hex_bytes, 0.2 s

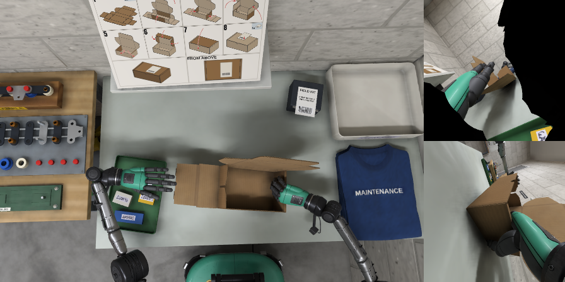R 248 1188 67, -30 76 57, -94 -34 -4, 3, tips 16 34 124, 23 52 125, 4 52 125, -12 52 121, -27 51 109. L -186 1100 59, 71 70 -8, -70 71 7, 29, tips 55 -104 75, 26 -143 96, 5 -153 102, -17 -145 97, -40 -123 85. Base. Camera 1211, 0 98 20, 100 0 0

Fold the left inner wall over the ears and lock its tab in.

8027F97FD7EC80680BFFF8008008008008008008008008008008008008008008007FF8228068057F980CB0D800800800800800800800800800800800800800800800800800800
